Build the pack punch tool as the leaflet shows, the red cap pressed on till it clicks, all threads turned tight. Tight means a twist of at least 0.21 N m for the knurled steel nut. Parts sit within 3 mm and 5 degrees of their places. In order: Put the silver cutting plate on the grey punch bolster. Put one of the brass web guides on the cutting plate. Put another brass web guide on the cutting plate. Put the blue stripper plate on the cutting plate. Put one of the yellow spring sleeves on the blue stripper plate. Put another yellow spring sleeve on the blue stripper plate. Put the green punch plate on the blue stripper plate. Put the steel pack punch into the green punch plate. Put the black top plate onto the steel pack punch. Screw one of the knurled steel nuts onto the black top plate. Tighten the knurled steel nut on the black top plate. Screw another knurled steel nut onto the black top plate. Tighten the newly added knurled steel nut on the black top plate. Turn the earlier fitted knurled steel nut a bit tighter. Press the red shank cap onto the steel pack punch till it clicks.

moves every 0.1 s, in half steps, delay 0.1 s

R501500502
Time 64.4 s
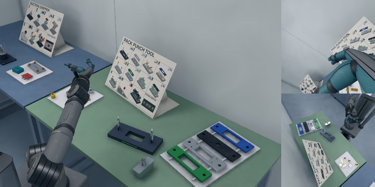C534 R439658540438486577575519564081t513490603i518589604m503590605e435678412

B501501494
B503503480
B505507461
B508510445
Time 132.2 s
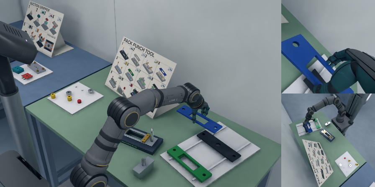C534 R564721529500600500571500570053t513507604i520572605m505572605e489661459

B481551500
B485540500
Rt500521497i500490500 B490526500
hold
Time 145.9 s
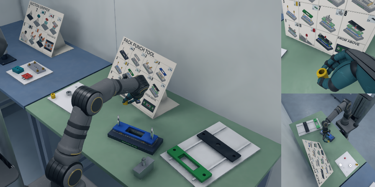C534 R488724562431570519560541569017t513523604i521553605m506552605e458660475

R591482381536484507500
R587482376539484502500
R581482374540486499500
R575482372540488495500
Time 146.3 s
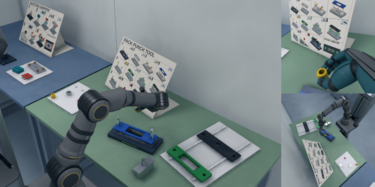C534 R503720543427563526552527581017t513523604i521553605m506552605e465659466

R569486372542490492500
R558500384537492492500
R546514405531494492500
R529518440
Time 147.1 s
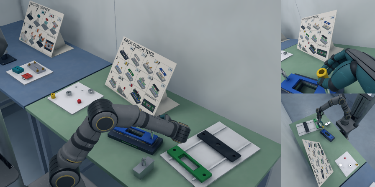C534 R517721517428558539547500588017t513523604i521553605m506552605e473660455

hold
hold
hold
R498500501
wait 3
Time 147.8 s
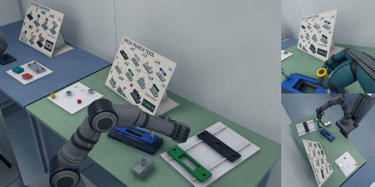C534 R516721517428558539547500588017t513523604i521553605m506552605e473660455

hold
R503504501
R503506503
R503510503
R501512502
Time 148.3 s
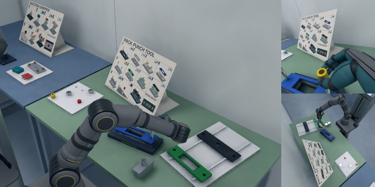C534 R516721517428558539547500588017t513523604i521553605m506552605e473661455

R500516500
R500520500
R502522499
R502524499
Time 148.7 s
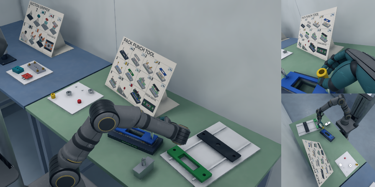C534 R516724518428557539547500588017t513523604i521553605m506552605e474661455

R502528499
R500534500
R500538500
R500540500
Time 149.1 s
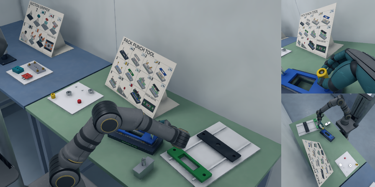C534 R517729518428557539547500588017t513523604i521553605m506552605e476663456

R500540500
R500538500
R500532500
R500524500
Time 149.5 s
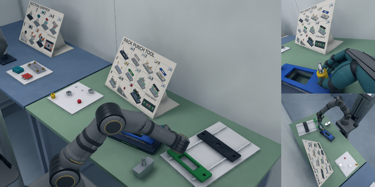C534 R517736518428557539547500588017t513523604i521553605m506552605e479665456

hold
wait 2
Rt501508498i499495498m500497499
R501502502t500503500i500498500m500499500
Rt500499500i500501500m500501500
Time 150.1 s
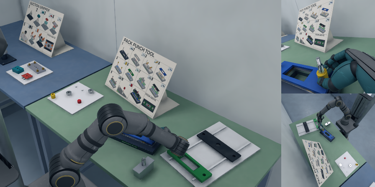C534 R517738517428557539547500588017t514523604i521553605m506552605e480666457

R502498499t500499500i500501500m500501500
R513486494t500498500i500502500m500502500
R527468485t500498500i500503500m500503500
R536438482t500495500i500507500m500507500
R529412486t499493500i499509500m500510500
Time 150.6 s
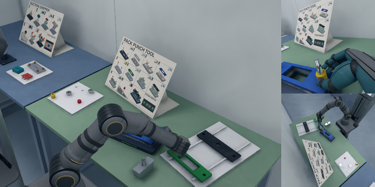C534 R518736517428558539547500588022t514520604i521555606m506554605e480666456

R491404511496498499500t499495500
R447414538490498501500
R409436564485498501500
R392452576485498499500
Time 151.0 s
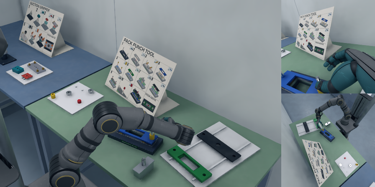C534 R519722517428559537547502588037t513514604i520564606m506564605e475662456

R385466580484498497500
R383474581486498496500
R382482581488498496500
R382486581488498496500
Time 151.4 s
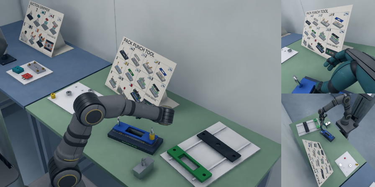C534 R500716530428562531546509588038t513514604i520564606m506564605e461654457

R380492584489500493500
R382496583489500493500
R382502581493500492500
R382506581494500494500
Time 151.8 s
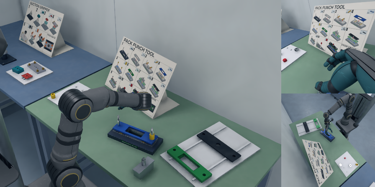C534 R481714543430567526546514588038t513514604i520564606m506564605e451651457

R382510581496500493500
R380512582498500494500
R381514579500500494500
R381514579500502494500
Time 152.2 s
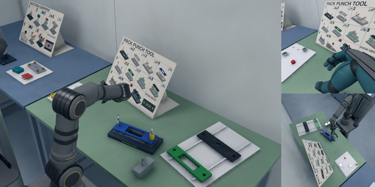C534 R461716557433570524546515587038t513514604i520564606m506564605e447651458

R383516579502502493500
R383518581502502493500
R383524581504502494500
R383528581507500496500
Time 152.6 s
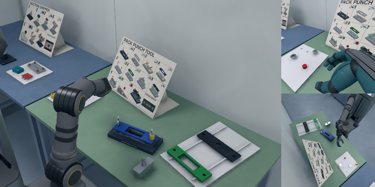C534 R441719570436573524547513587038t513514604i520564606m506564605e446652464

R385532578507500496500
R387538578509500497500
R389542577509502497500
R388548575510502499500
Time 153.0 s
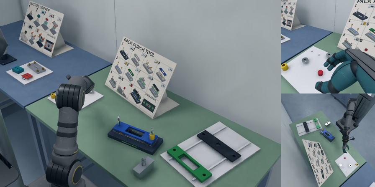C534 R422724583438574526547509588038t513514604i520564606m506564605e443656475

R392554574510500499500
R395558571513500500500
R408558564513500500500
R423552555511500501500
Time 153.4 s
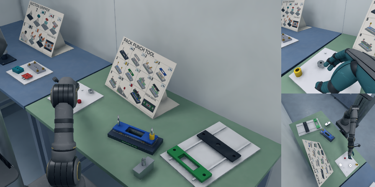C534 R403732596438572530547504588038t513514604i520564606m506564605e434665488

R451534535
R478518518
hold
hold
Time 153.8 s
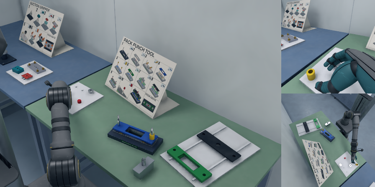C534 R392739603438571533547500588038t513514604i520564606m506564605e428672495

hold
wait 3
R504496501
hold
hold
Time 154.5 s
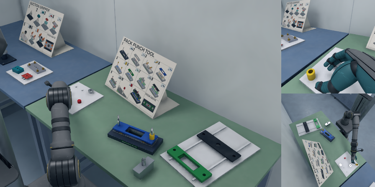C534 R393739603438571533547500588038t513514604i520564606m506564605e428673495

R504498499
hold
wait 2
R482512516
R464526531
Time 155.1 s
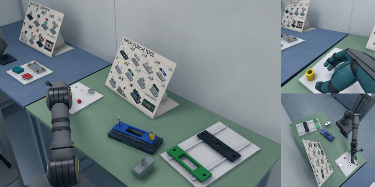C534 R393739603438571533547500588038t513514604i520564606m506564605e428672495

R455534536
R463532529
R477524518503500501500
R484518514
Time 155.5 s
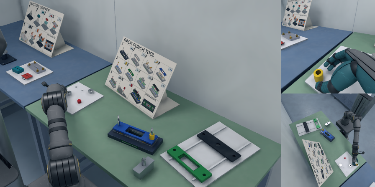C534 R386744609438571533547500588038t513514604i520564606m506564605e422679499

R489514512
R492510509
hold
hold
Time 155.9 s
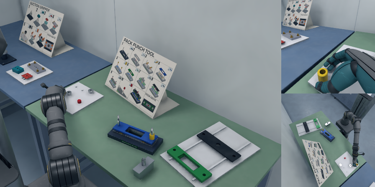C534 R384747611437570534547500588038t513514604i520564606m506564605e420684501

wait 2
Rt500505500i500495500m500495500
hold
Rt500505500i500494500m500495500
Rt500504500i500494500m500495500
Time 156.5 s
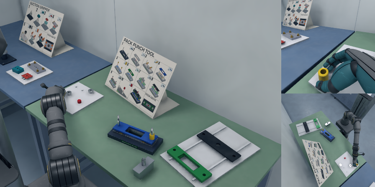C534 R384747611437570534547500588031t513517604i520561606m506561605e419684501

Rt500504500i500494500m500495500
Rt500504500i500494500m500495500
Rt500504500i500494500m500495500
Rt500499500i500499500m500495500
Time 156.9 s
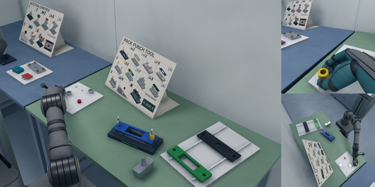C534 R384747611437570534547500588021t513521604i520554606m506555605e419684501

Rm500497500
Rt500505499i499496499m499499499
Rt500511497i499494498m499499498
Rt500509498i500495499m500499499
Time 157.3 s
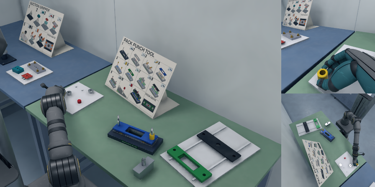C534 R384747611437570534547500588019t513520605i520553606m506552605e419684501

hold
R502500499t501508498i499495498m500497499
Ri499494498
hold
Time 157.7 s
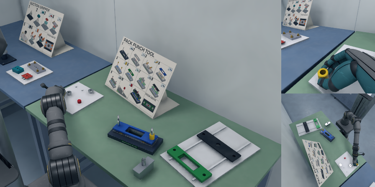C534 R384747611437570534547500588018t512522604i521552606m506553605e419684501

R502498499
R502496499t501509498
R501486497
R505468496
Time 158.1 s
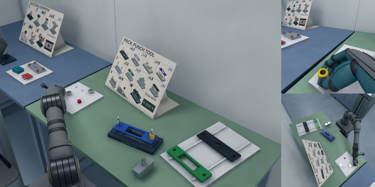C534 R384747611437570534547500588017t512522604i521552606m505552605e419684501

R518454485495502497500
R544446468490502495500t502509498i498494498
R572448449482502491500
R594456433480502492500t502510498
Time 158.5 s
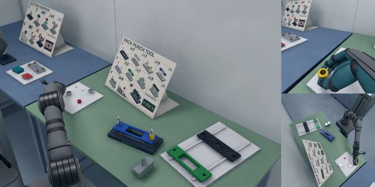C534 R387740608439572532548502588017t513522604i520552605m505552605e419680498

R606464425479500492500t502511498i499493498m500496499
R610470419477498495500
R612472419478496497500t501511497
R614474418480494498500
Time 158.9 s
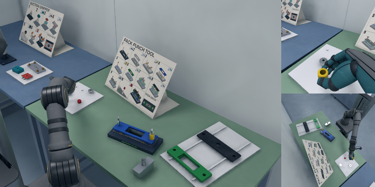C534 R404734596442578523548510587017t513523604i520552606m505552605e426667490

R614474418484492501500
R614474418486490503500e551460445
R614474418491490505500
R614474418494488506500
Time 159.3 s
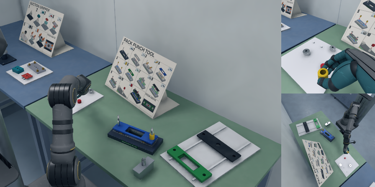C534 R423730582441579514545518588017t513523604i520552606m505552605e436659481

R614474418498486507500
R613472416501486508500
R613472416504486507500
R613474416509486508500
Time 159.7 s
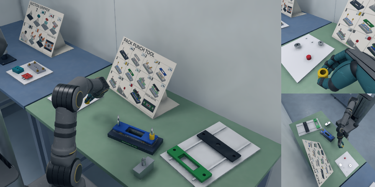C534 R441726569437577510538520590017t513523604i520552606m505552605e442654472

R613474416513486506500
R613474416517486507500
R613474416519486506500
R615474415523486505500
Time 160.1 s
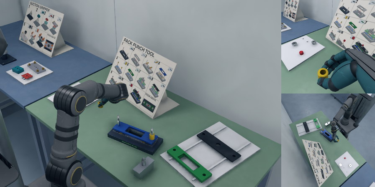C534 R459722555433574510530514594017t513523604i520552606m505552605e446652465

R607484422522488503500
R591500432522490501500
R564512451515494499500
R537512473508496499500
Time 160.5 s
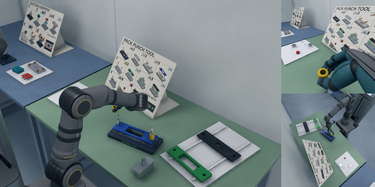C534 R476719543431571515524502597017t513523604i520552606m505552605e451652462

R515506489
hold
hold
hold
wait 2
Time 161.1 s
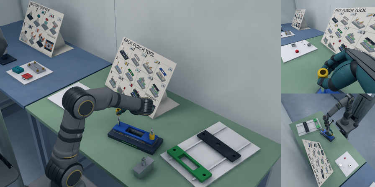C534 R479721540431571516523500597017t513523604i520552606m505552605e453653463

R500500500
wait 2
R501502502
R499506503
R499510503
R500514500
R502516499
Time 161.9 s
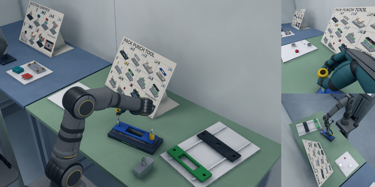C534 R478721541431571516523500597017t513523604i520552606m505552605e454653463

R502518499
R500522500
R500524500
R502528499
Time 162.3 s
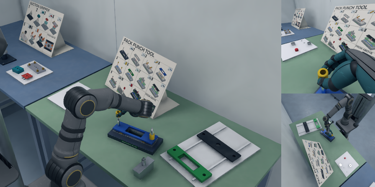C534 R478724541431571516523500597017t513523604i520552606m505552605e455654464

R502534499
R502538499
R500540500
R500540500
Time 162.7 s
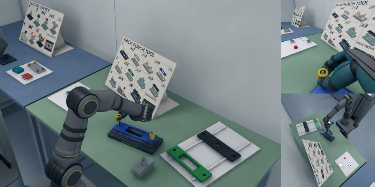C534 R478730541431571516523500597017t513523604i520552606m505552605e456655466

R500540500
R500532500e508510518
R502524499
hold
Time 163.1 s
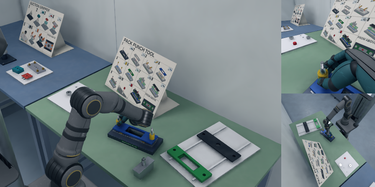C534 R478736541431571516523500597017t513523604i520552606m505552605e459657468

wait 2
R500502500t500508498i499494498m500498499
Rt500503500i500498500m500499500
Rt500499500i500501500m500501500
R503498501t500499500i500501500m500501500
R514486497t500498500i500502500m500502500
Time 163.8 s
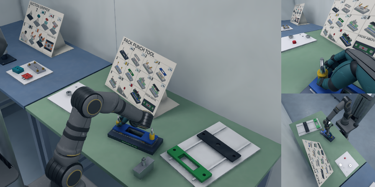C534 R478738541431571516523500597019t513521605i520553606m506553605e459657470

R527468493t500498500i500502500m500503500
R539438489t500495500i500507500m500507500
R545416483499502498500t500490500i500512500m500512500
R563414467492510490500t500486500i500516499m500516500
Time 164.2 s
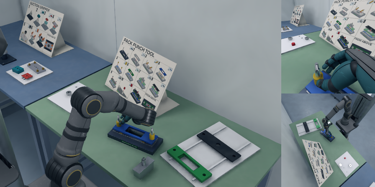C534 R482732540431571516523500597028t513517605i520558606m506558605e459657469

R579430444486520484500t500483500i500517499m500518500
R592456427482526477500t500487500i500514500m500514500
R599476419479530473500t500493500
R603492415478532472500
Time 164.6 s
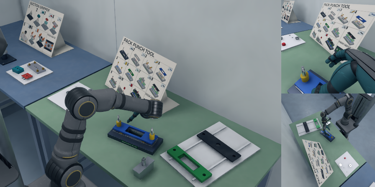C534 R495721531440578518534504594065t513500605i521578606m506578605e455654462

R604502415477532470500
R604510415477532470500
R604514415477530470500
R604518415479530469500
